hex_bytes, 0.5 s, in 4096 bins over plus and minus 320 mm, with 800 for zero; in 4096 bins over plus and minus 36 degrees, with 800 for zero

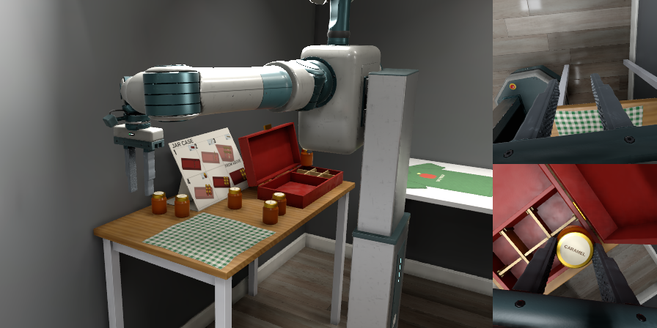R 307 547 2282, -17 98 -4, -22 0 98, 51. L -275 400 1198, 0 100 0, -87 0 49, 46. Base. Camera 700, 0 26 96, 100 -1 0

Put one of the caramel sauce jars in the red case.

7D3800909800800800B42800800800800800800A3E800800800
